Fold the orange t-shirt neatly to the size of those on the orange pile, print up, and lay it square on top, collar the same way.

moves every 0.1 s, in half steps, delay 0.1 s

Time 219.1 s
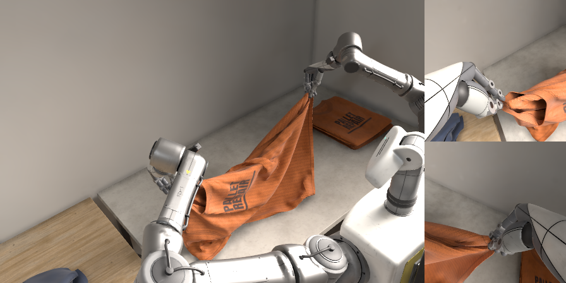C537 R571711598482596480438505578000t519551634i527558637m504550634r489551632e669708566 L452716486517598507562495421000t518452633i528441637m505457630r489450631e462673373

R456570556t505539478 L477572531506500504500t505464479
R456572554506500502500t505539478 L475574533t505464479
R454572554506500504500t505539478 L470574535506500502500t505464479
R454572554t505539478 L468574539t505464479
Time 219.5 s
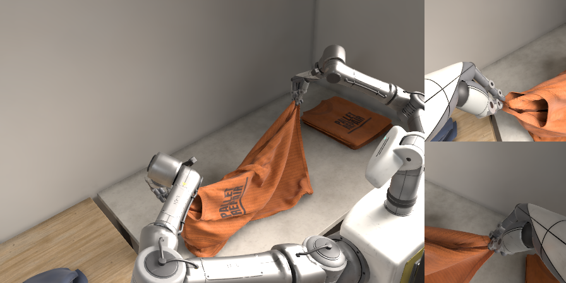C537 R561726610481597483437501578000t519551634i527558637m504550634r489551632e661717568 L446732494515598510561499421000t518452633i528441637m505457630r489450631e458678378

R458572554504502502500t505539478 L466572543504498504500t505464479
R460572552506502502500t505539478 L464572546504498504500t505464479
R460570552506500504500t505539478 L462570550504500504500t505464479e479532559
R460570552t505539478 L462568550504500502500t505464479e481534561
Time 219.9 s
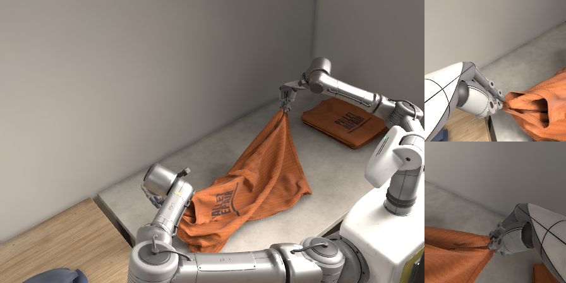C537 R552742621479597484437499578000t519551634i527558637m504550634r489551632e652725569 L438747504513599511562501421000t518452633i528441637m505457630r489450631e454684389

R460568550504502502500t505539478 L460566550504500502500t505464479e483538563
R462568548506502502500t505539478 L460570550504498504500t505464479e485544563
R464568546t505539478 L460568552506498504500t505464479e487548566
R468568545504500504500t505539478 L460564552t505464479e491546566
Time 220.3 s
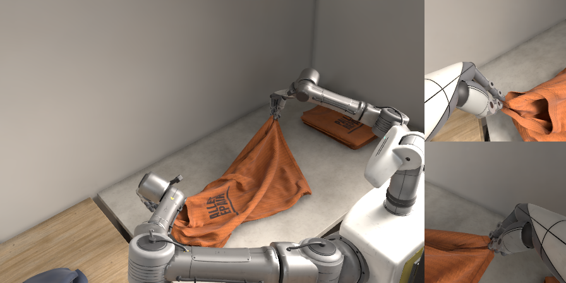C537 R543757632478597486437497578000t519551634i527558637m504550634r489551632e641731569 L429762515512598513562503421000t518452633i528441637m505457630r489450631e451692401

R472566543504502504500t505539478 L460564550504500504500t505464479e495546566
R476566537506502504500t505539478 L464562548504500504500t505464479
R479562531t505539478 L466558547t505464479
R485556525504500502500t505539478 L468552541504498504500t505464479
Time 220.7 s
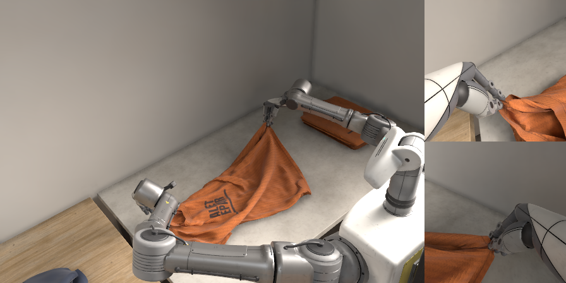C537 R537771640476596488438494578000t519551634i527558637m504550634r489551632e631736567 L421776525511598515561505421000t518452633i528441637m505457630r489450631e450701414

R489552522504502502500t505539478 L472546537506498504500t505464479
R491546516506502502500t505539478 L479538529t505464479
R494536508t505539478 L483528519504500504500t505464479
R500524504504500502500t505539478 L489518512504500504500t505464479
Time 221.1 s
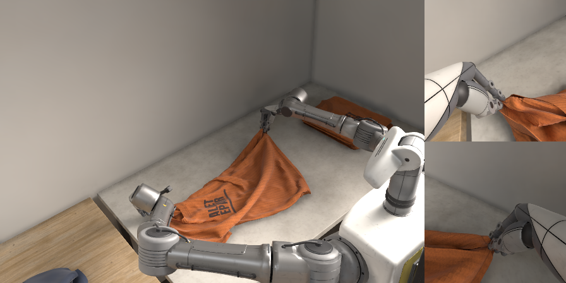C537 R535781644475596490438492578000t519551634i527558637m504550634r489551632e625740566 L416785532509598517561508421000t518452633i528441637m505457630r489450631e451709421

R500514502504500504500t505539478 L496508506t505464479
R502506500t505539478 L500502500504500502500t505464479
Rt505539478 Lt505464479
Rt505539478 L502498498t505464479
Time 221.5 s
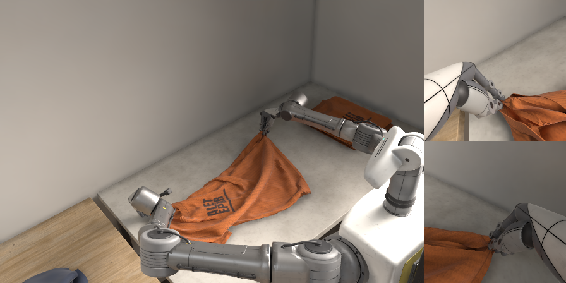C537 R534784645474596492438490578000t519551634i527558637m504550634r489551632e625742565 L415786533507598519561511422000t518452633i528441637m505457630r489450631e451711421

Rt505539478 Lt505464479
R502498498t505539478 Lt505464479
Rt505539478 Lt505464479
Rt505539478 Lt505464479
Rt505539478 L506506500t503473486i492522490m501497501r500495501
Rt505539478 L508514502t499498496i496503497m501484504r500481503
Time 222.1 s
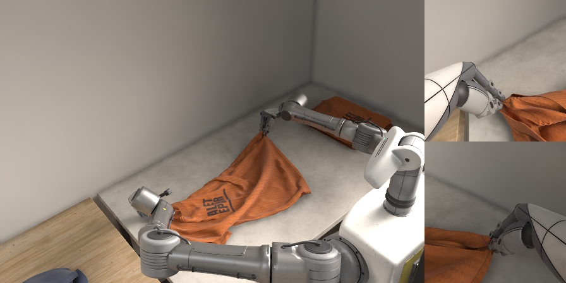C537 R534784645474596492438490578000t519551634i527558637m504550634r489551632e625742565 L415787533507598519561511422000t518452633i528441637m505457630r489449631e451712422

Rt505539478 L510518504t496520501i498487499m500474505r499476501
Rt505539478 L508514502t496526502i496488498m501475504r500484499
Rt505539478 L506508500t496526502i498483498m501484502r500492498
Rt505539478 Lt498510500i499491499m501490500r501496499
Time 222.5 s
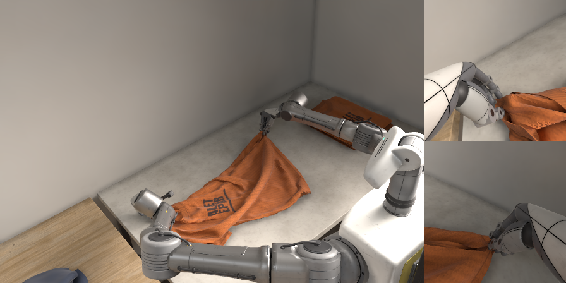C537 R534784645474596492438490578000t519551634i527558637m504550634r489551632e625742565 L416790534507598519561511422029t515474634i525428635m506430635r488427632e451714422

Rt505539478 L502498498498500502500t500501499i500496500
Rt505539478 Lt500498500r500498500
Rt505539478 L502492498498498504500t500498500
Rt505539478 L502486498498498504500i500501500
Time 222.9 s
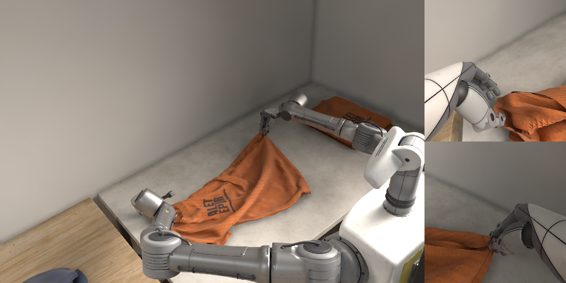C537 R534784645474596492438490578000t519551634i527558637m504550634r489551632e625742565 L416790534506598518561511422035t514475634i525423635m507425635r489424631e451714423

Rt505539478 L502478496496500506500
Rt505539478 L502470494494500508500e502476510
Rt505539478 L506462490494498510500e500470504
Rt505539478 L509456486492498510500
